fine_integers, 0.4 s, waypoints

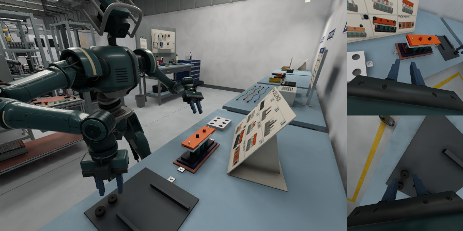R 394 -419 49, 0 -1 -100, 81 59 0, 40. L 460 126 123, 55 -59 -60, -61 -77 19, 28. Base. Camera 714 -645 428, -42 82 -38, 89 46 1
39378,-41939,4910,14214,28003,-94,4018,46020,12567,12289,23603,-6957,10702,2781,0,0,0

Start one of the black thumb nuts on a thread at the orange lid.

39424,-41954,4048,14225,27985,-83,4018,45999,12567,12314,23601,-6957,10705,2781,-7,21,-1
